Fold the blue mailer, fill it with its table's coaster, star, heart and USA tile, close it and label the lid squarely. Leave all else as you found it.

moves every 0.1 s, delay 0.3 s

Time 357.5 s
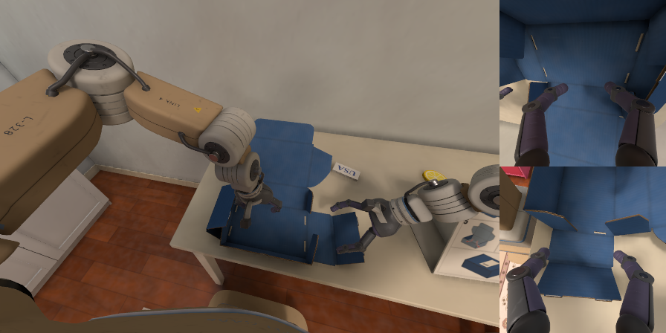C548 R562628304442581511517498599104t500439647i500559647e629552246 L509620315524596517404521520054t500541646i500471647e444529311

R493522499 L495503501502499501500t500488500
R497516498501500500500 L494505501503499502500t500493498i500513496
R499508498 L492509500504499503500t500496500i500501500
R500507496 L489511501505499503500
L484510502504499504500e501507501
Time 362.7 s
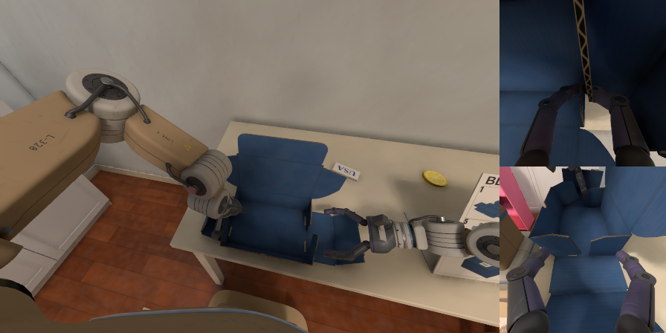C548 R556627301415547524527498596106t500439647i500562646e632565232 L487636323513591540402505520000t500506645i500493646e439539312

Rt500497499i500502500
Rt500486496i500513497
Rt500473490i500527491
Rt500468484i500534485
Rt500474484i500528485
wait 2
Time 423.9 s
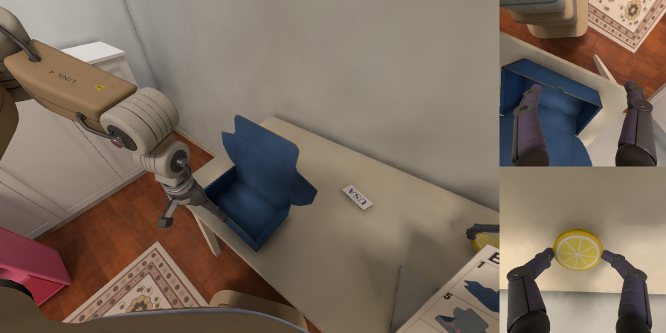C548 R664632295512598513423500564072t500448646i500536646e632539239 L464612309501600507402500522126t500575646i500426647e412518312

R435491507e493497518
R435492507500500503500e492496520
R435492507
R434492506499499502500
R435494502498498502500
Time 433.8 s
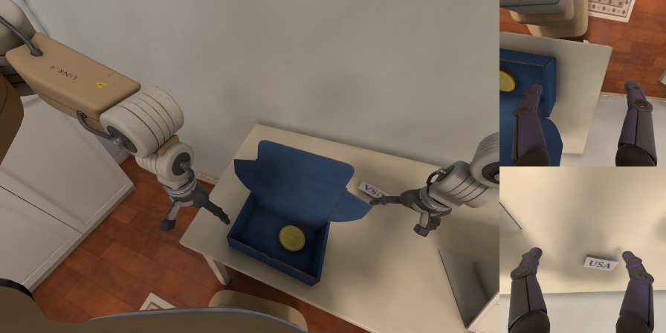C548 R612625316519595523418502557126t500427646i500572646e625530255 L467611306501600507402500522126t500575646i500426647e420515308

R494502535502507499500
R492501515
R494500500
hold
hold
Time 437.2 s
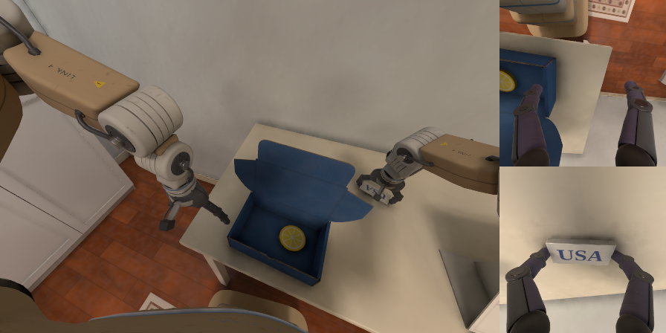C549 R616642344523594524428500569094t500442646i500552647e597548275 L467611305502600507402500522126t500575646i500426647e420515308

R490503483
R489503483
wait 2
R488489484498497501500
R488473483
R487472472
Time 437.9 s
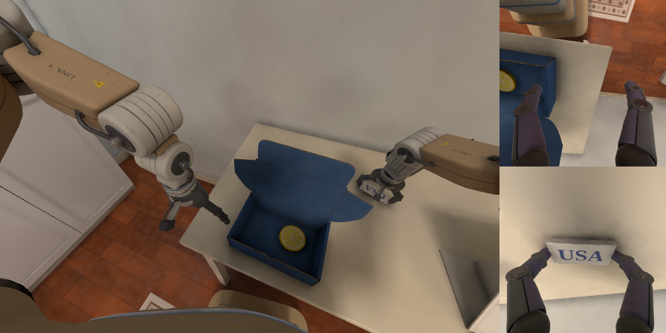C549 R615642344523594524428500570094t500442646i500553647e598548275 L467611305502600507402500522126t500575646i500426647e420515308

R484477461498496501500
R478488448497495502500
R474497439497495502500
R474501437496494502500
R477499440496494503500
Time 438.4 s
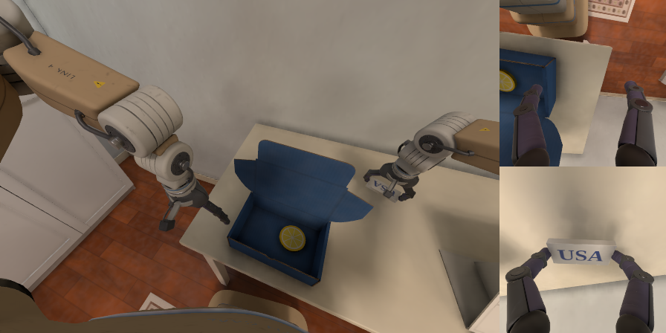C549 R615629338524594525428499569094t500442646i500553647e609537269 L467611305502600507402500522126t500575646i500426647e420515308

R476497441494493504500
R473494440492491504500e506496493
R471490443489489505500e502492497 Le502505502
R470486446488486506500e499492499
R467484450487485506500e495489504
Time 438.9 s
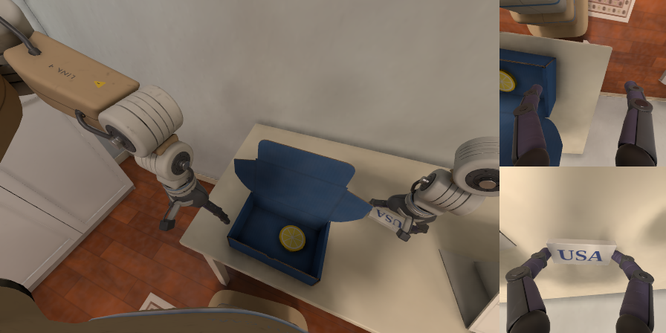C548 R602627308516596523420499560094t500442646i500553647e624534256 L467611306502600507402500522126t500575646i500426647e420515308

R464482455487485506500e489486510 L500500497
R457480466488486505500e480482520
R452479481491489504500e470478528
R449479499495493502500e462479533
R452482513499497501500e460486531
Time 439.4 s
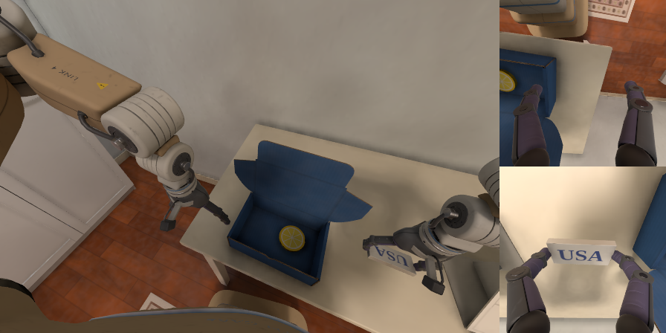C548 R586620281503600506408500539094t500442646i500553647e626527253 L467611306501600507402500522126t500575646i500426647e420516308

R467488512
R486496503
R497500498500500500500
hold
hold
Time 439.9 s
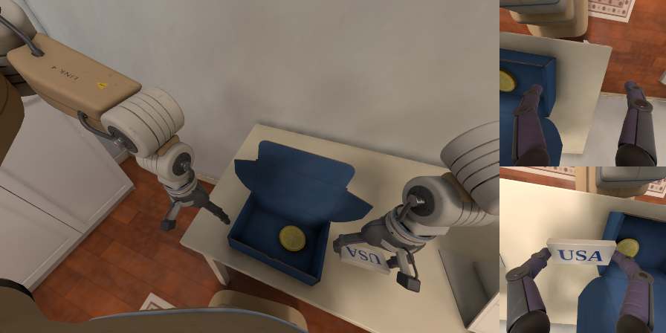C549 R564610281500600500404500529094t500442646i500553647e610516265 L468612306502600507402500522126t500575646i500426647e421516308

hold
hold
hold
R500501498
hold
hold
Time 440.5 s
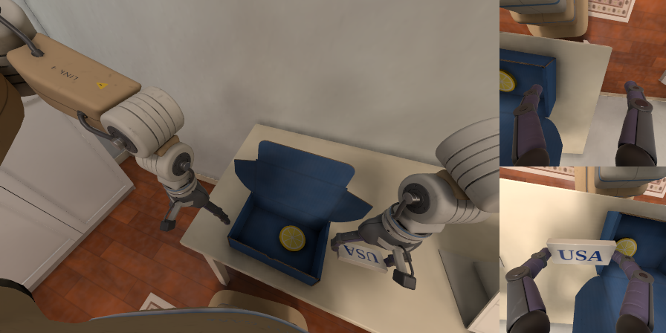C548 R563610281500600500404500529094t500442646i500553647e609516266 L467612306502600507402500522126t500575646i500426647e421516308

hold
R483502508504495500500
R468505518508489499500
R462506522510487499500
R462506521510487499500
R462506521511487499500
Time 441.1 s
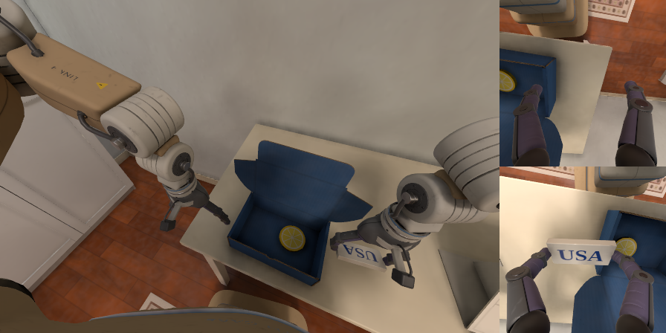C548 R561611283500600502403499526094t500442646i500553647e607517267 L467611306502600507402500522126t500575646i500426647e420516308

R463507520511487499500
R466511519510488499500e471512511
R469517518508489500500
R480528511506493500500
R493538503
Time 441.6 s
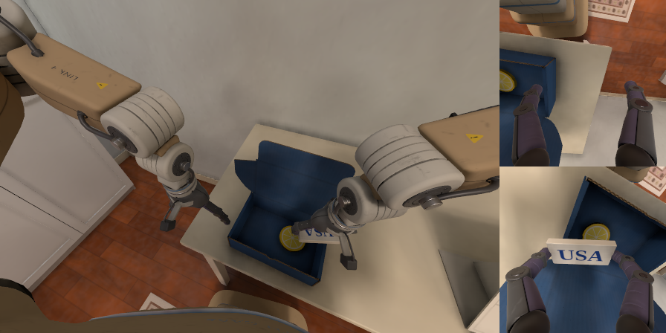C549 R542614296499598520400499501094t500442646i500553647e587520277 L467612306502600507402500522126t500575646i500426647e421515308

R500541498
R501539497
R501528497
R501518497
R500509497
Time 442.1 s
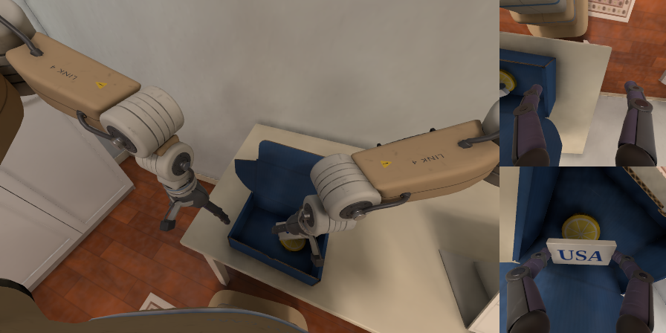C549 R533630302498596528400500491094t500442646i500553647e578532281 L468611305502600507402500522126t500575646i500426647e421515308

hold
hold
hold
hold
R501500497
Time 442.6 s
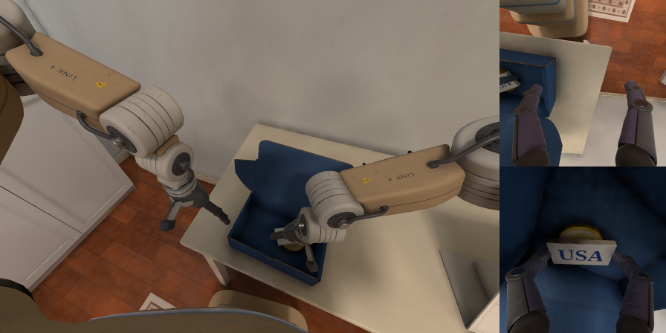C549 R533639302497596528400500491094t500442646i500553647e577539281 L467611305502600507402500522126t500575646i500426647e421515308

R501500496
R501500496
hold
hold
R500499498t500516501i500477499
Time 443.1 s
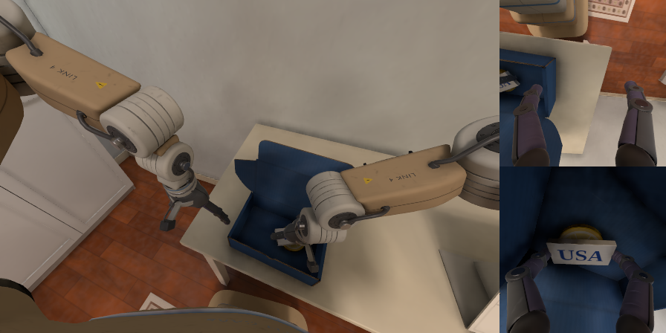C549 R533639302497596528400500491094t500442646i500553647e577539281 L467611305502600507402500522126t500575646i500426647e421515308

Rt500505500i500492500
R500498497t500499500i500501500
R500495497t500497500i500503500e503496500
R500477497t500495500i500505500e505483500
R501459496t500491500i500511500e508472498
R507452493498502500500t500495500i500509500e514467495
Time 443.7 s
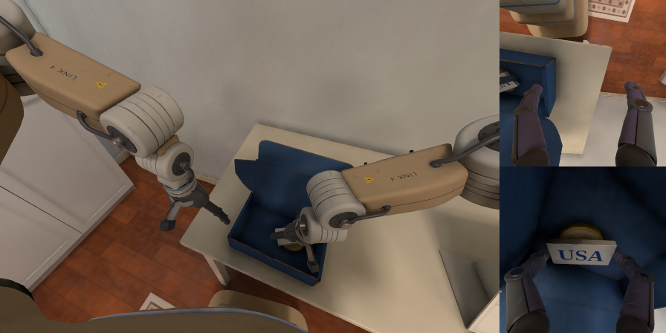C549 R533638302497596528400500491097t500440646i500555646e578539281 L467611305502600507402500522126t500575646i500426647e421515308

R515457488496504500500t500499500i500505500e521470492
R527471481494508500500t500502500e530481490
R537483475493511500500e539491488
R543490473492512500500e544496485
R544491472491513501500e544498481
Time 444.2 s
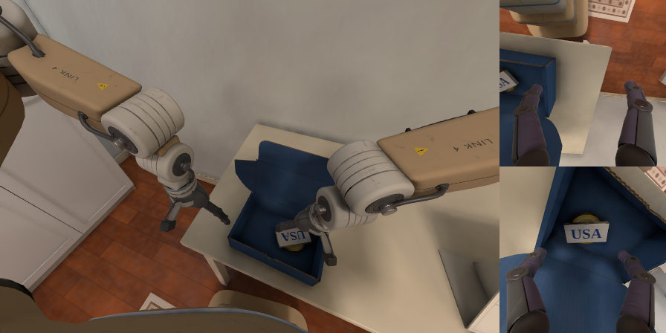C549 R538618300498597525400499495114t500434646i500564647e582524279 L468612306502600507402500522126t500575646i500426647e421516308

R544491471490513500500e543498478
R540492473491512500500e539499477
R524496482494508500500
R507499492
hold
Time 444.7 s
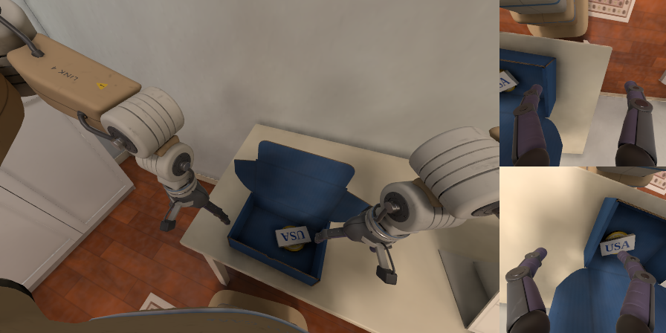C548 R561612286501599511402499518113t500435646i500564647e603517270 L467612306502600507402500522126t500575646i500426647e421516308

hold
hold
hold
hold
R498501498
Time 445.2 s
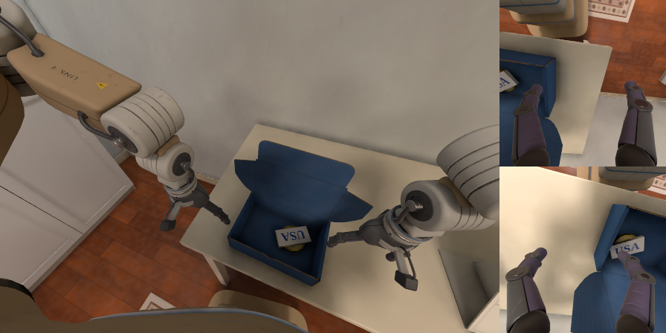C548 R565611283501600507403500522113t500435646i500564647e609517266 L467612306502600507402500522126t500575646i500426647e421516308

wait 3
B500499500
B499496501
B497492502
B494488503
B493484503
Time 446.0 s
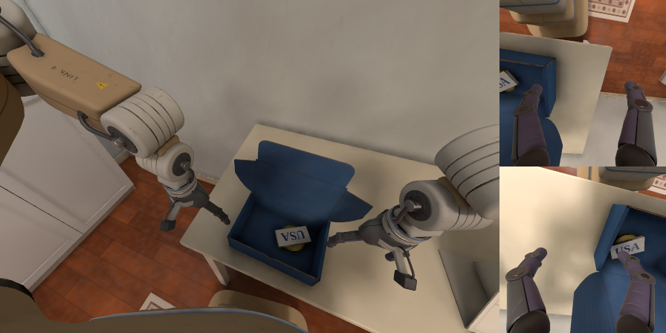C548 R565611284501600507403500522113t500435646i500564647e609517266 L467612306502600507402500522126t500575646i500426647e421516308

B492479504
B490476506
B488472507
B486468507
B484463509
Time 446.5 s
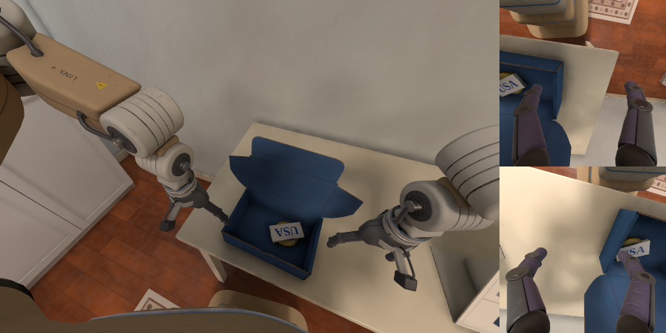C548 R565611283501600507403500522113t500435646i500564647e609517266 L468612305502600507402500522126t500575646i500426647e421516308

B483461510
B482458511
B480455511
B480452511
B480449510
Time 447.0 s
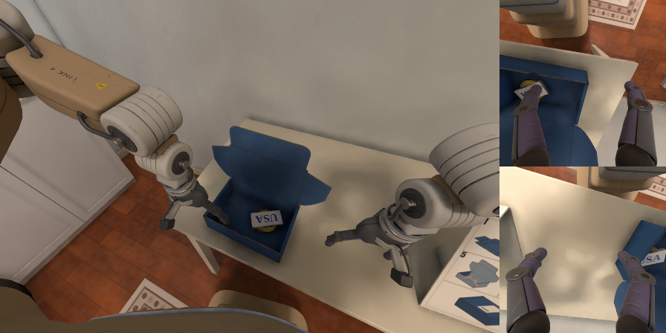C548 R563612285501600507403499522113t500435646i500564647e604517270 L465611307501600507402499522126t500575646i500426647e415517311

B479446510
B479444511
R498500499 L498501500 B478442512
B476439513
B475438514
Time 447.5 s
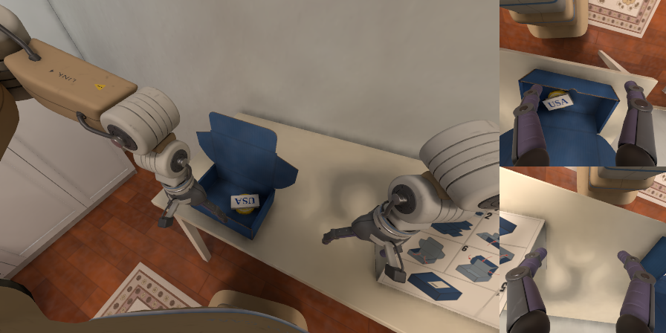C548 R562612287501600507403500522113t500435646i500564647e602518272 L464612309502600507402500522126t500575646i500426647e414518312

B475437514
B475438513
B475437514
B474435515
B474435514
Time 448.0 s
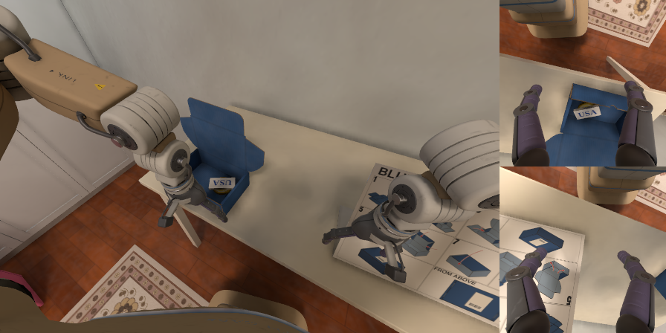C548 R561612287501600507403500522113t500435646i500564647e602518272 L464612309501600507402500522126t500575646i500426647e413518312

B474435514
B475436514
B475438514
B475439513
B476439513
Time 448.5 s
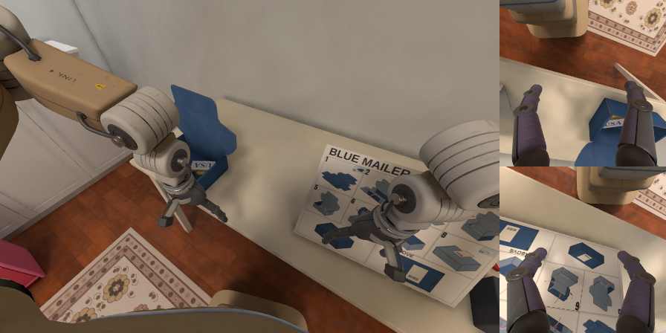C548 R561612287501600507403500522113t500435646i500564647e602518272 L464612309501600507402500522126t500575646i500426647e413518312

B477442513
B477444513
B478446512
B479447511
B481452510
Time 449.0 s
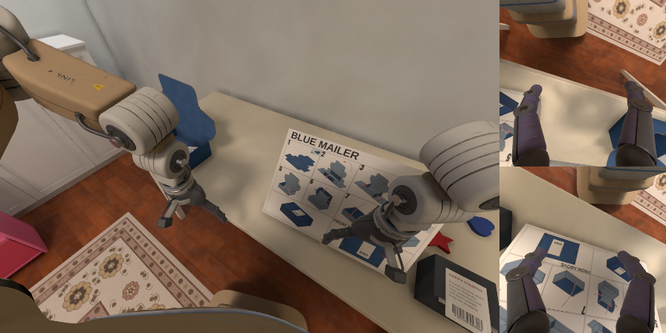C548 R561612286501600507403500522113t500435646i500564647e602517271 L464612308501600507402500522126t500575646i500426647e413518311

B481453511
B482457510
B484461509
B486464508
B487466507
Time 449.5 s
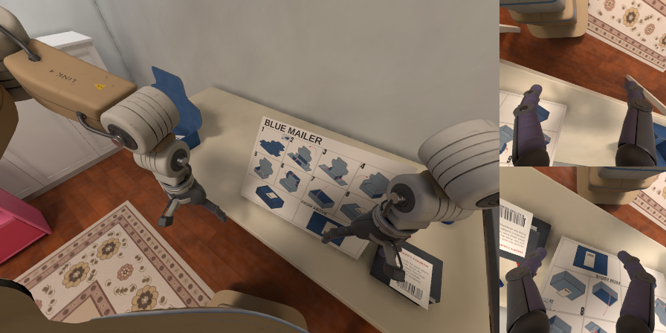C548 R561612287501600507403500522113t500435646i500564647e602517272 L464612309501600507402500522126t500575646i500426647e413518312

B488471506
B489475506
B491479505
L497501499 B493483504
B495487503
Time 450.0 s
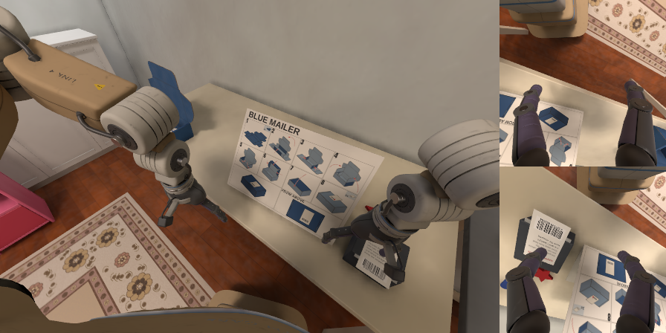C548 R561612287501600507403500522113t500435646i500564647e601517272 L464612309501600507402500522126t500575646i500426647e412518312

B497492502
B498496500
hold
hold
hold
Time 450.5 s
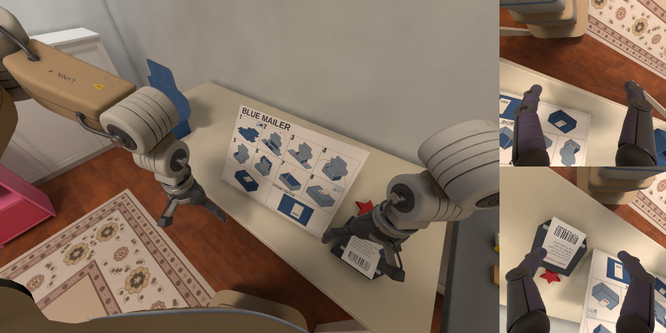C548 R561612287501600507403500522113t500435646i500564647e601517272 L464612309501600507402500522126t500575646i500426647e412518312

hold
R521504511t500507500i500493500 L499501498
R543508524501500501500t500512500i500488500
R552509528502499501500t500511500i500488500
R552506529503498500500t500507500i500488500
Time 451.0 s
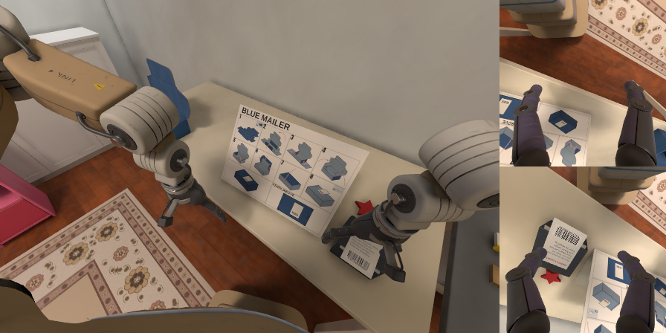C548 R561612287501600507403500522113t500435646i500564647e602517272 L464612309501600507402500522126t500575646i500426647e413518312

R548501533505496498500t500504500i500490500 L497501499
R543499536507493496500t500504500i500495500e513504487
R534507540507489496500t500506500i500496500
R523518542505487498500t500498500i500496500
R517527543503487499500t500504500i500486499
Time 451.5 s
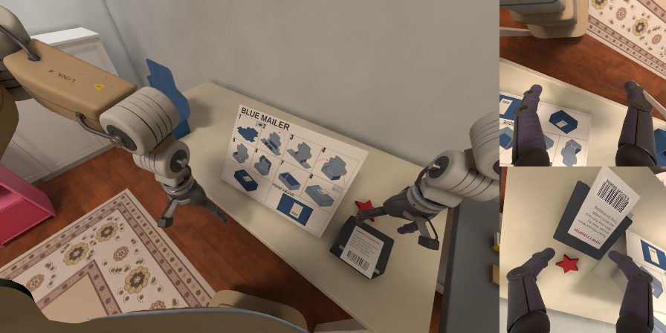C548 R587615303500599510402498519083t500448646i500548647e617522260 L464612308501600507402500522126t500575646i500426647e413518312

R512528539502488500500t500503500i500499500
R505518525501492500500t500505500i500503500
hold
hold
hold
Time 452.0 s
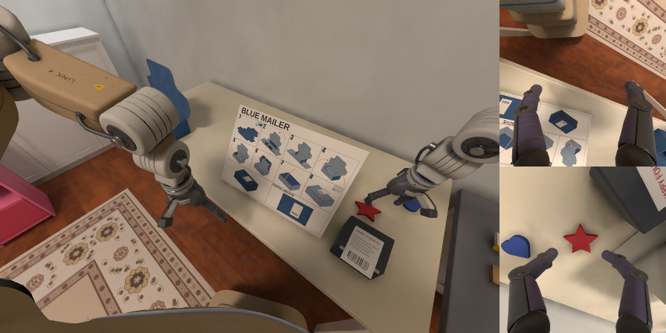C548 R601625325499599516400500497068t500453646i500538646e613529266 L464612308501600507402500522126t500575646i500426647e413518311

hold
hold
R497501498
hold
R496501498
hold
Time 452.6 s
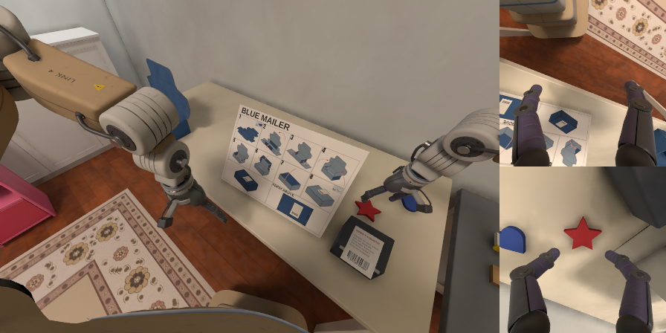C548 R602626328499598517400500495072t500455646i500544646e612530267 L464612308501600507402500522126t500575646i500426647e413518311

hold
hold
R498514501500499500500t500505500i500495500
R498527505
R498530505500499499500t500505500i500495500
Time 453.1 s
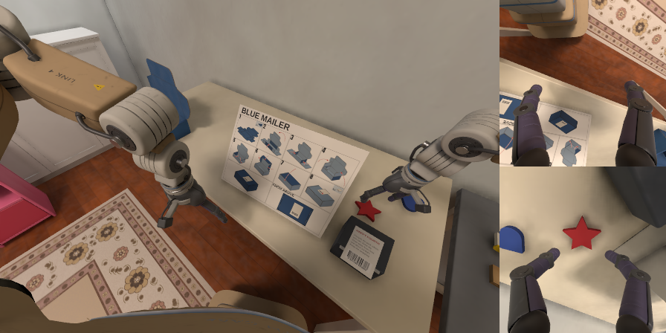C548 R601627328499598517400500495072t500455646i500544646e612531268 L464612308501600507402500522126t500575646i500426647e413518311

R498525502t500505500i500495500
R498523500500499500500t500505500i500495500
R498519498t500505500i500495500
R498511497t500505500i500495500
Rt500505500i500495500
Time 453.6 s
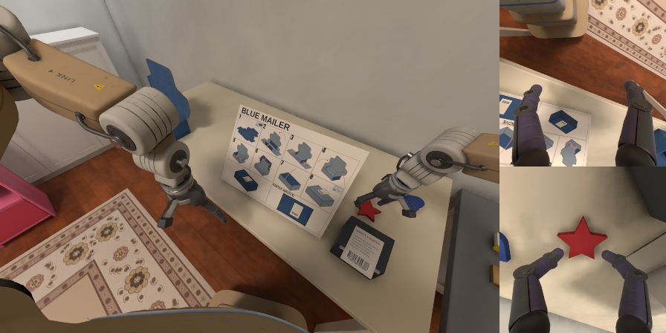C548 R601639331499599517400500493058t500462646i500537646e608539271 L464612308501600507402500522126t500575646i500426647e413518311

Rt500505500i500495500
R497500497t500505500i500495500
Rt500506500i500495500
Rt500501500i500499500
Rt500507498i500489497
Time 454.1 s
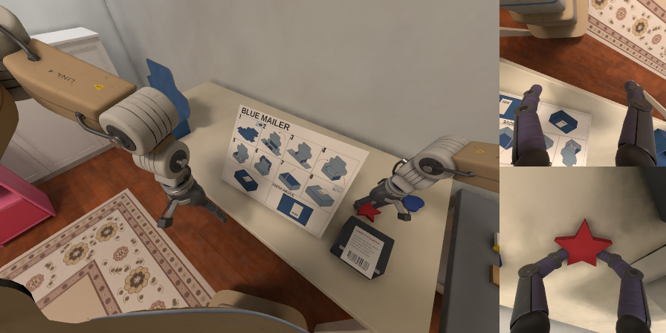C548 R601643331499599517400500492044t500470646i500530647e607542272 L464612308501600507402500522126t500575646i500426647e413518311

Rt500513496i500479494
Rt500518494i500473491
hold
Rt500513496i500481495
Rt500508498i500488497
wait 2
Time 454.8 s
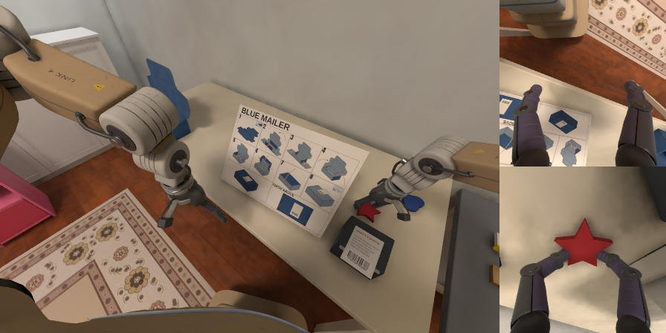C548 R601644331499599517400500492038t500473646i500528646e606543272 L464612308501600507402500522126t500575646i500426647e413518311

R499499497
hold
R499499497
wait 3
R498484497 Lt500488500i500512500
R498466496
R497455492500501499500t500510498i500486497 Lt500490499i500511499
R495452485t500511497i500483496 Lt500493499i500508499
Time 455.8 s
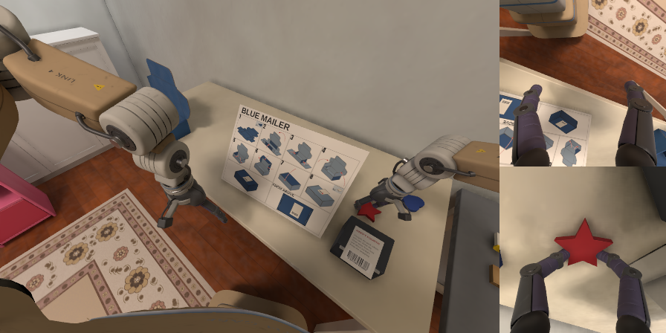C548 R601643331499599517400500492039t500473646i500528646e607542272 L464612308501600507402500522126t500575646i500426647e413518311

R490452475499501498500t500513496i500481494e513471485 Lt500493500i500504500
R484455465499503497500t500515495i500478493e513471482 Lt500500501i500506501
R473467458500507497500t500517495i500476492 Lt500491502i500523501
R464480452501510498500t500518494i500473491 Lt500499500i500501500
R458492452501511499500 Lt500498500i500501500
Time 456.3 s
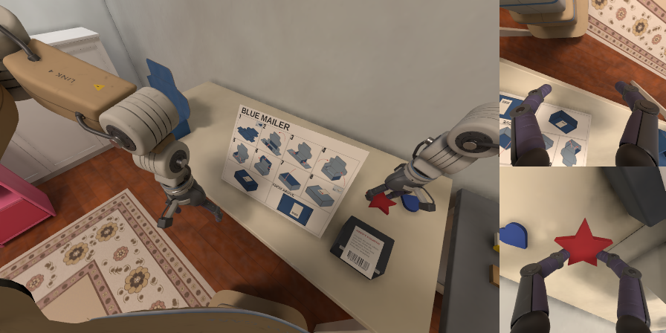C548 R600620326501598518400502493039t500473646i500528646e613527265 L464612308501600507402500522100t500558646i500442646e413518311

R455498453501512499500 Lt500503499i500490499
R453502454500512500500e488497511 Lt500501499i500494499
R452504458497511502500e480493515
R449505466491508505500e479494515
R451505476487505508500e488502510
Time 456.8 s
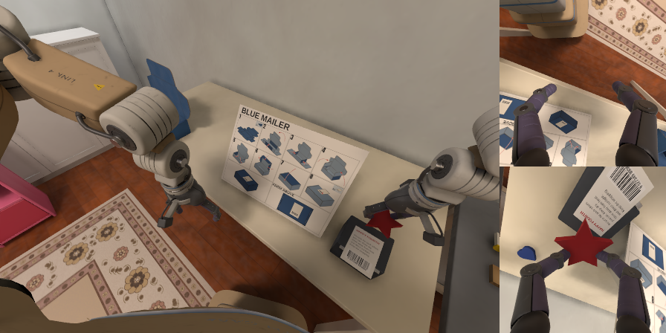C548 R583610303508597521401506510038t500473646i500528646e614519262 L464612309501600507402500522090t500556647i500449647e413518312

R467504486490502506500
hold
R496501497498500501500t500515496i500477493
Rt500510498i500485496
Rt500508498i500488497
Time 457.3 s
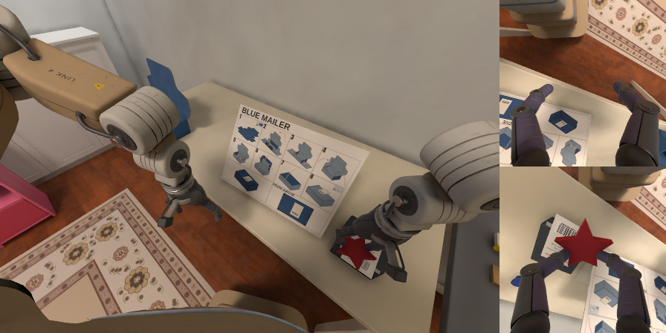C548 R562612288503600509402501522038t500473646i500528646e601515272 L464612309501600507402500522095t500556646i500444647e414518312

hold
hold
R497501499 L497501500
R496501499 L496501500
L496502500
hold
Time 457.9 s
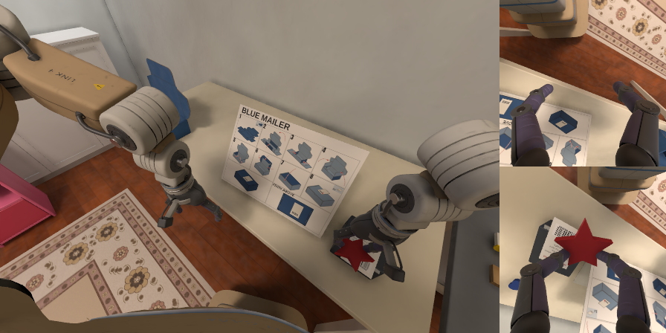C548 R561612287502600507402500522039t500472646i500528646e601515272 L464612308501600507402500522095t500556646i500444647e413518312

hold
hold
B500500498
B500500492
B500500484
B499500477
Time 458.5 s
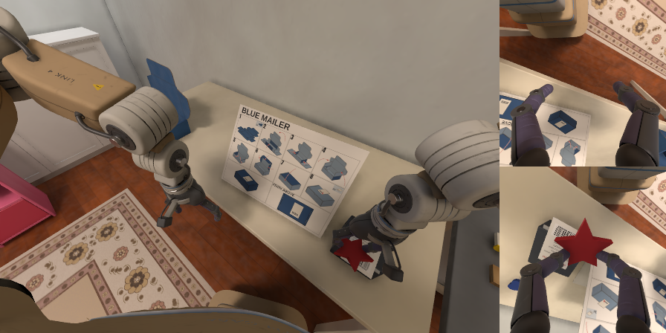C548 R561612287502600507402500522039t500472646i500528646e600516272 L464612309501600507402500522095t500556646i500444647e413518312

B499500469
B499500462
B499500455
L497501500 B499500448
B499501442
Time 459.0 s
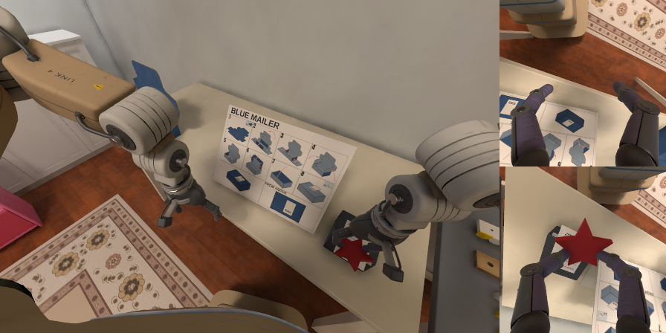C548 R561612287502600507402500522039t500472646i500528646e600516272 L464612309501600507402500522095t500556646i500444647e413518312

B499501436
R496500500 B499500431
B498500427
B498500424
B498501420
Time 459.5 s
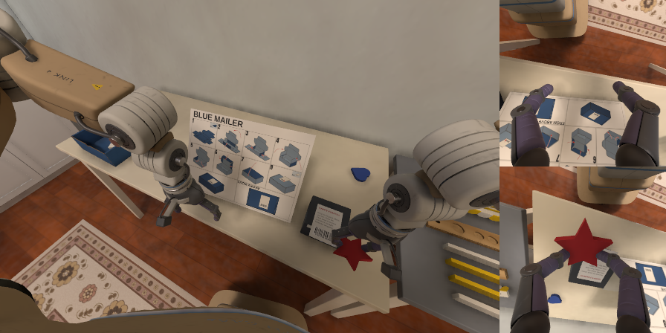C548 R560612288502600507402500522039t500472646i500528646e599516273 L463612309501600507402500522095t500556646i500444647e411518312

B498501420
B496502416
B496501413
B498500415
B499500415
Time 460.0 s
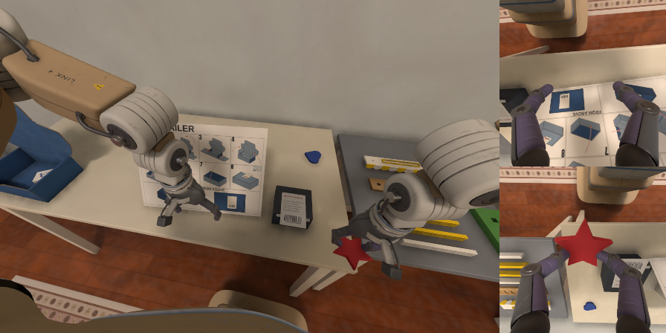C548 R564611286504600506402502521039t500472646i500528646e610516269 L467613308503600506402502521095t500556646i500444647e423518309

B500501420
B500502421
B499502423
B499501427
B499500431
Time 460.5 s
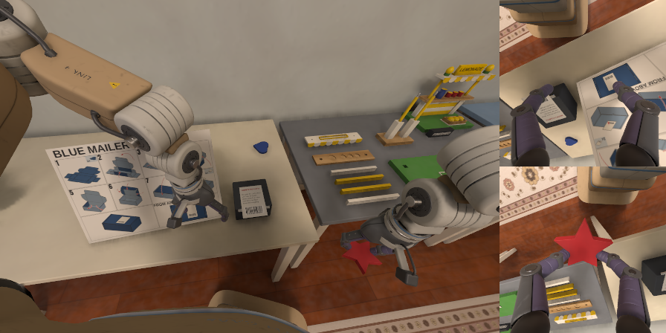C548 R568612286502600507402500522039t500472646i500528646e614517267 L471612307501600507402500522095t500556646i500444647e427516310

B499500435
B499501443
B499501447
B499500454
B499500461
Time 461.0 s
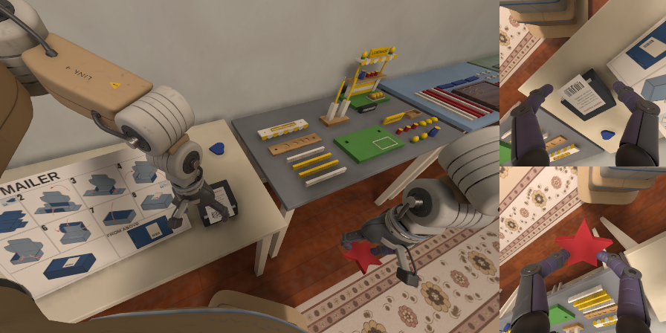C548 R569612285502600507402500522039t500472646i500528646e615517266 L471612307501600507402500522095t500556646i500444647e428516310

B499500468
B500500476
B500500484
B500500493
B503501498
